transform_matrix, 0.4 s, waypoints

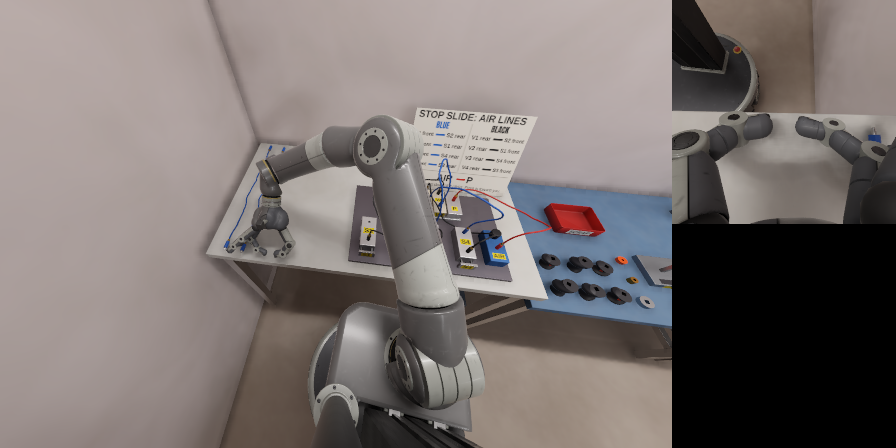R 277 461 848, -64 -3 -77, -6 100 1, 22, tips 0 -24 158, 30 125 157, 0 22 160, -30 125 156. Base. Head 13 57. Camera 8 172 1545, 53 12 -84, 22 -98 0
matrix: -0.766 -0.056 -0.640 0.277 -0.048 0.998 -0.031 0.461 0.641 0.007 -0.768 0.848; gripper: 0.022; thumb: 0.000 -0.024 0.158; index: 0.030 0.125 0.157; middle: 0.000 0.022 0.160; ring: -0.030 0.125 0.156
base: 0.000 0.000 0.000
head: 0.220 0.997

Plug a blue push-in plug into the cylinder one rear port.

matrix: -0.766 -0.058 -0.641 0.278 -0.047 0.998 -0.034 0.449 0.642 0.004 -0.767 0.848; index: 0.030 0.125 0.156; ring: -0.030 0.125 0.157
